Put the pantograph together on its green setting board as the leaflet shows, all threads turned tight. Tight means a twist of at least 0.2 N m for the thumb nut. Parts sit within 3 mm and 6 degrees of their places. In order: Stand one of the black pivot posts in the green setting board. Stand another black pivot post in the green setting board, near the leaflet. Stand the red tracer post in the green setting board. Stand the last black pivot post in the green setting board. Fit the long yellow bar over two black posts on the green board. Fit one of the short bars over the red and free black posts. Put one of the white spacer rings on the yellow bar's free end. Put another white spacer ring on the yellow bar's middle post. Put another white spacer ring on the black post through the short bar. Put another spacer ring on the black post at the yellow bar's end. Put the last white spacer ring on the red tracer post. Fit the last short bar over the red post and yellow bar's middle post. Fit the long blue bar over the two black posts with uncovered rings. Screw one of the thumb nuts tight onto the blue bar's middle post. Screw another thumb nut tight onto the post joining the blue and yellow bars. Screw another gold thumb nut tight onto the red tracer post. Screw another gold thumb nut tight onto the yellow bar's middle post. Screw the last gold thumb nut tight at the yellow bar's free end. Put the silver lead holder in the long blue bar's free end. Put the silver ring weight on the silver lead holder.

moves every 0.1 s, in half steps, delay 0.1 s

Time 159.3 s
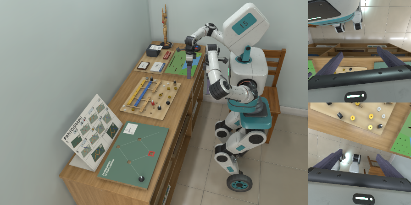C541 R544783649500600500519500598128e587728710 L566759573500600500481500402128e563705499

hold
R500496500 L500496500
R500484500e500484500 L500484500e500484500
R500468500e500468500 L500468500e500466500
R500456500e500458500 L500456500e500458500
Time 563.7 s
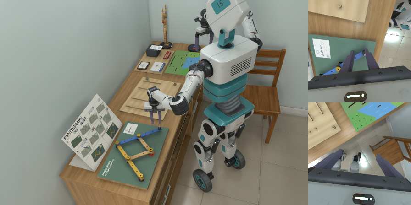C541 R575757693500600500584500554128e649703704 L474814558500600500600500494038e507723495

L420500594500504500500e392512573
L416498600500504500500e398512584
L416500600501504502500
L416500600501504502500
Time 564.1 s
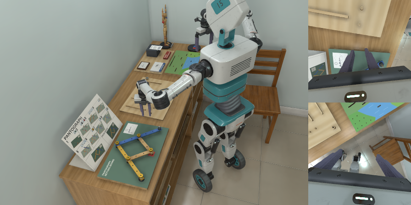C541 R575757693500600500584500554128e649703704 L456814580501600500600499491038e484725514

L416500600501504502500
L416500600501504502500
L416500600501504502500
L415500598501504502500
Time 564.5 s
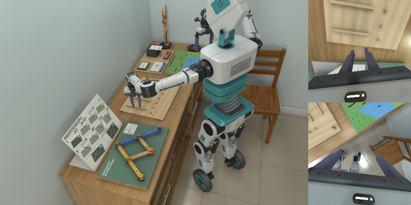C541 R575757693500600500584500554128e649703704 L438814602501600499599499489038e470725539

L417500598501506502500e472502625
L422502589e485506624
L432502576502504504500e496510610
L450508556
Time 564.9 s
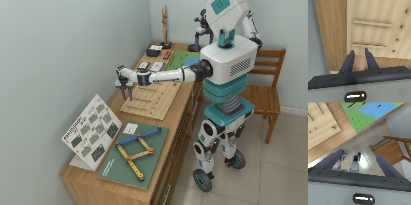C541 R575757693500600500584500554128e649703704 L423814621502600499599498486038e466725561

L468514533
L482516514
L490514502
L497510499
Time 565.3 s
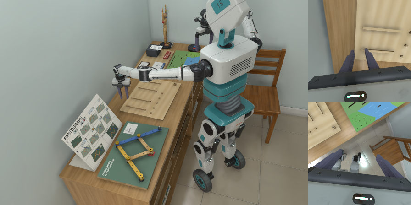C541 R575757693500600500584500554128e649703704 L417817627501600500599499485038e468729577

hold
hold
L499500498
hold
hold
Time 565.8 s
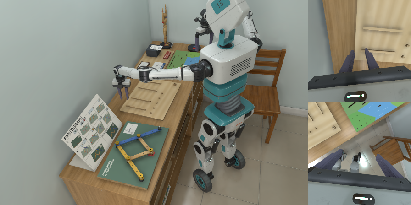C541 R575757693500600500584500554128e649703704 L417818627500600500599500485038e468729576

hold
B500500493
B500500480
L502500504 B500500465
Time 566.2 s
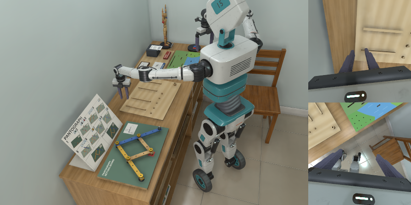C541 R578757693500600500586500552128e652703702 L418818632500600500598500482038e467729580

R503500501 B500500452
R503500501 B500500441
L501500502500502500500 B500500434
B500500431
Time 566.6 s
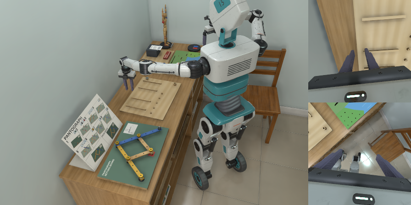C541 R595757696500600500592500538128e666703695 L427818659500600500595500468038e468730596

B500500430
R502500499 B500500433
B500500440
R500500500 B500500450
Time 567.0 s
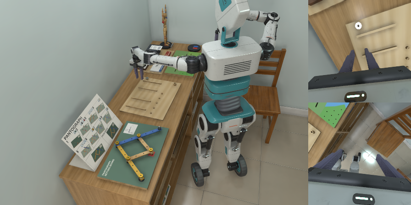C541 R621757694500600500599500516128e692703675 L449818697500600500584500446038e475730631

B500500462
L497500499 B500500475
R496500500
L497500497500498500500
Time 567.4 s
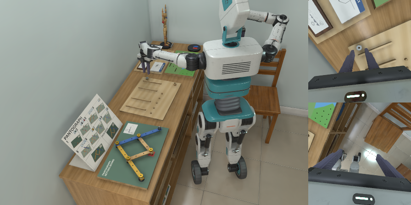C541 R629757693500600500600500508128e699703668 L458818710500600500579500439038e479730640

hold
hold
hold
L501516502
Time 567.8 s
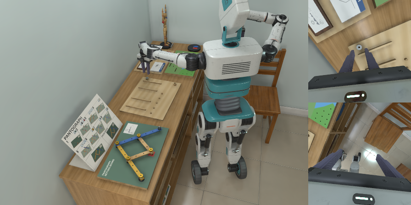C541 R629757693500600500600500508128e698703668 L457818709500600500580500440038e479730640

L499534503
L502546504
L502552504
L501548502
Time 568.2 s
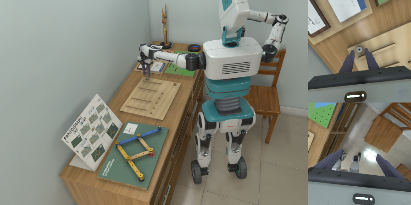C541 R629757693500600500600500508128e698703668 L458826709500600499580499440038e481733642

L500536500
L498524501
L498512501
L500506500
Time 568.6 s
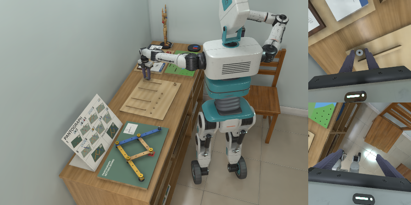C541 R629757693500600500600500508128e698703668 L458833710500600500580499440038e485739645

hold
hold
L500498500500500500481
hold
L500500500
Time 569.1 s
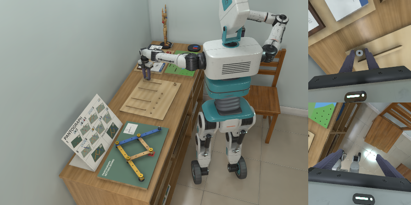C541 R629757693500600500600500508128e698703668 L458833710500600500580500440035e485739645

hold
hold
L500502500500500500495
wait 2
L500490500
L502478499
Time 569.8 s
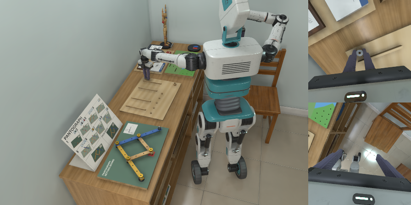C541 R629757693500600500600500508128e698703668 L458833710500600500580500440024e485739645

L502458490
L504444479
L507434456500498500500
L514434429
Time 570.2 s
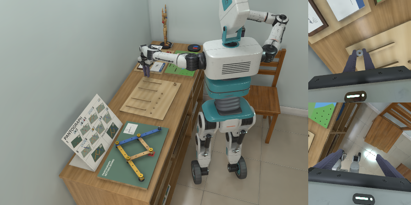C541 R629757693500600500600500508128e698703668 L459821705499600500580501441024e475730635

L517442402499496498500
L521452385
L523472378499496498500
L524488375499496498500
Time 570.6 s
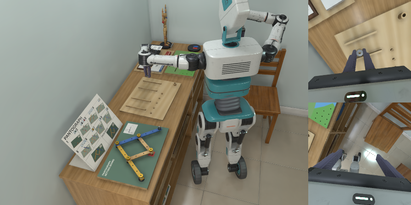C541 R629757693500600500600500508128e698703668 L462811684499600501582502442024e466724615

L525496373497496497500
L525500373497496497500
L523502373497496499500e515508376
L523500373497496499500e525512373
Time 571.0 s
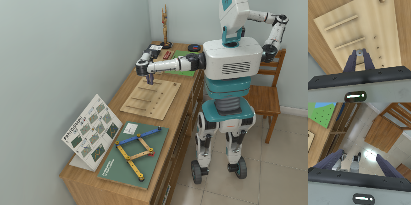C541 R629757693500600500600500508128e698703668 L468810653499600501584501445024e464725579

L523502373499496498500
L523502373497496499500
L522500376497496499500e561496386
L520500383e571494390
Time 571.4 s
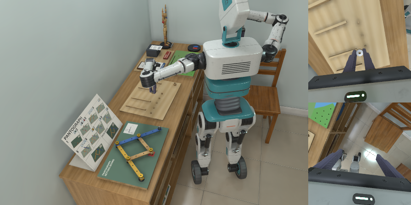C541 R629757693500600500600500508128e698703668 L473810629499600501585501447024e471725558

L518502399497498499500e568486409
L514506420e558488437
L510510450497498499500
L506512474
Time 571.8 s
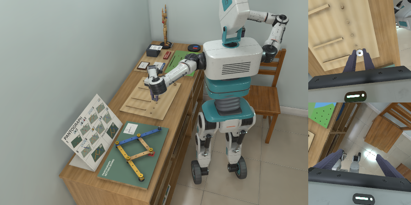C541 R629757693500600500600500508128e698703668 L476811609500600501586501449024e486724538

L502512488
L500508496
L499504498
hold
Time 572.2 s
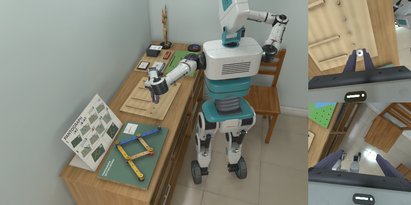C541 R629757693500600500600500508128e698703668 L477813606500600500586500449024e489723536

hold
L501500502
B500500501
B500500508
B500500522
R498500501 L499500498 B500500537
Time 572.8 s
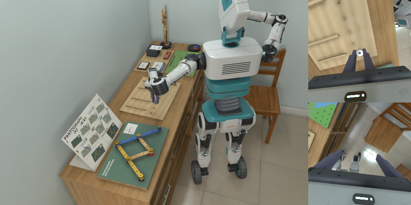C541 R627757693500600500600500510128e698703669 L477813604500600500587500451024e489723535

B500500549
R497500499 L499500498 B500500559
B500500566
L499500498 B500500570
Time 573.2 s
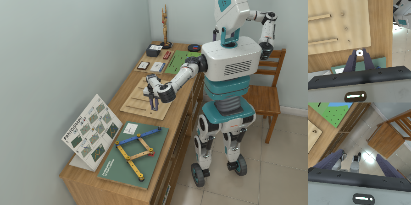C541 R609757696500600500597500526128e684703682 L475813583500600500594500465024e498723519

L499500498500498500500 B500500569
B500500565
L501500502500500500500 B500500559
B500500549
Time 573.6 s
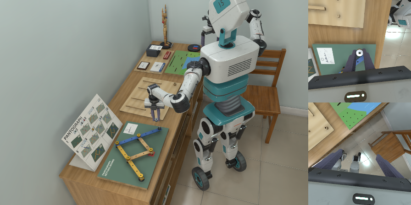C541 R586757695500600500589500545128e662703697 L478813557500600500599500486024e515723498

B500500536
B500500521
R503500501
L499498503
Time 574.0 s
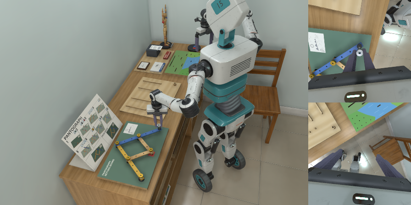C541 R576757693500600500584500554128e649703704 L482813545500600500600500496024e525723489

hold
hold
hold
hold
L502502504
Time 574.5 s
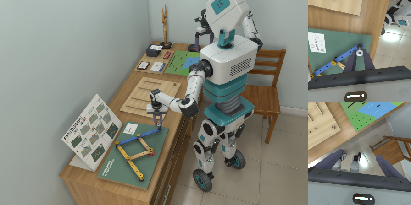C541 R576757693500600500585500553128e649703703 L481813546500600500600500495024e525723489

L500506506
L501508508
L500506506
L502506506
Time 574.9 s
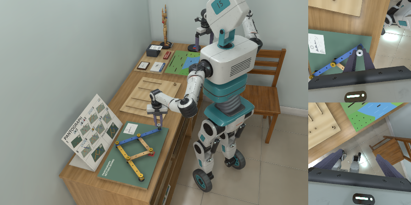C541 R576757693500600500585500553128e649703703 L482815547500600500600500495024e523723489

L502506506
L502506504
L499506503
L500508500
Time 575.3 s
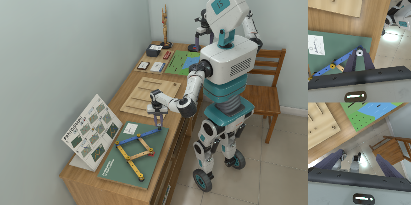C541 R576757693500600500585500553128e649703703 L482816548500600500600500495024e522723490

L500510500
L500510500
L500510500
L500508500
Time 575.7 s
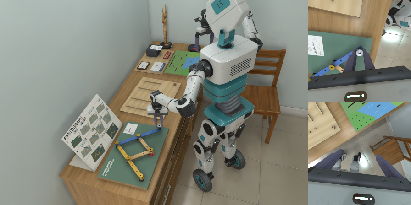C541 R576757693500600500585500553128e649703703 L482818548500600500600500495024e521724490

L500508500
L500510500
L500510500
L500508500
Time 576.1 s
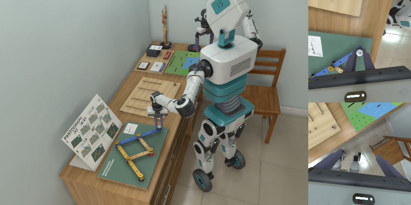C541 R576757693500600500585500553128e649703703 L482820548500600500600500495024e520724490

L500508500
hold
L500500500
hold
hold
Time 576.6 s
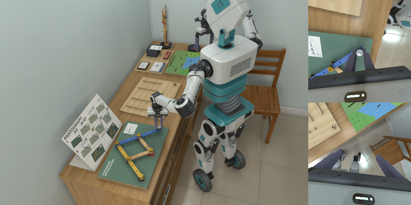C541 R576757693500600500585500553128e649703703 L482821548500600500600500495024e519724490

hold
hold
hold
L500500500500500500516
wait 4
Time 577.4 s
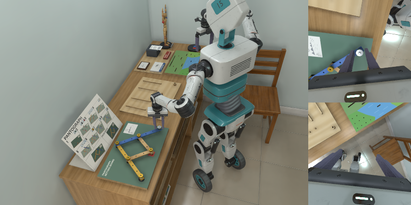C541 R576757693500600500585500553128e649703703 L482821548500600500600500495040e520724490

L500494500
L500488500
L500478500
L500468500
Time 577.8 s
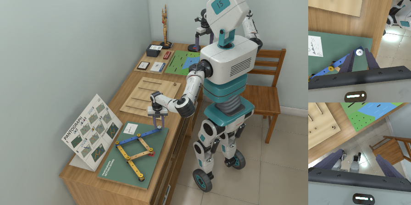C541 R576757693500600500585500553128e649703703 L482819548500600500600500495040e520724490

L501460502
Re500500500 L500452500e516496496
L500446500e516498498
L500440500500500500540e516492498
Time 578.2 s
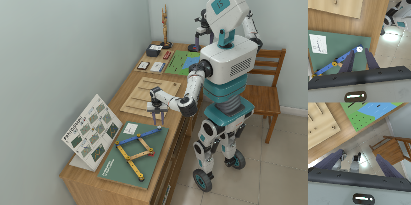C541 R576757693500600500585500553128e649703703 L482808549500600500600500495040e524722489

L500438500499500498540e510494498
L502436499499500498540
L500436500500500500540
L500440500500500500540
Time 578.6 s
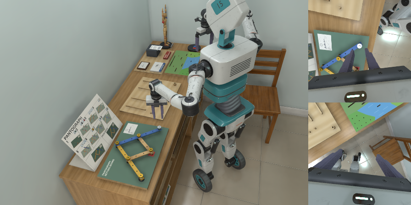C541 R576757693500600500585500553128e649703703 L482795548500600500600500496048e526720489

L500444500499500498540
L500450500499500498540e497500499
L498460501500500500540e497506499
L498468501500500500540
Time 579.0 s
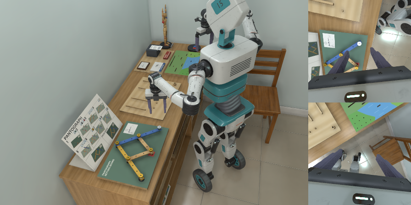C541 R576757693500600500585500553128e649702703 L482782548500600500600500495080e527719488

L500478500500500500540
L501486502500500500540
L500494500500500500540
L500500500499500498532
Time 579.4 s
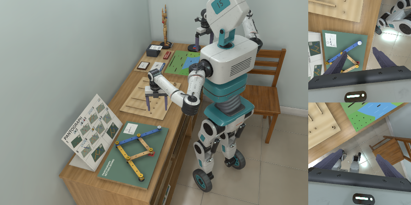C541 R576757693500600500585500553128e649703703 L482779549500600500600500495107e527719488

hold
hold
hold
hold
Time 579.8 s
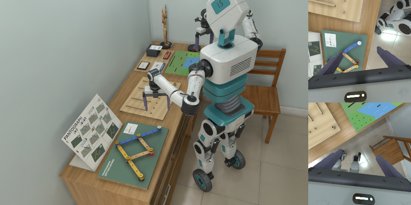C541 R576757693500600500585500553128e649703703 L482779549500600500600500495128e526719489

hold
hold
hold
hold
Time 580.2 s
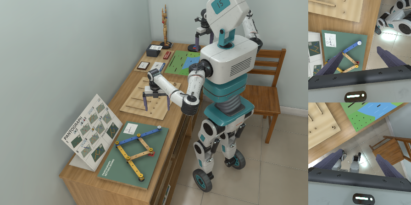C541 R576757693500600500585500553128e649703703 L482779549500600500600500495128e526719489

hold
hold
hold
hold
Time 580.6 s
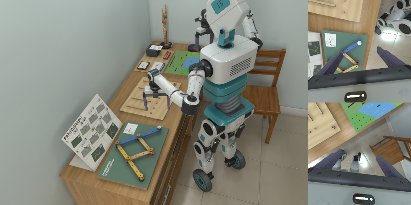C541 R576757693500600500585500553128e649703703 L482779549500600500600500495128e526719489

done
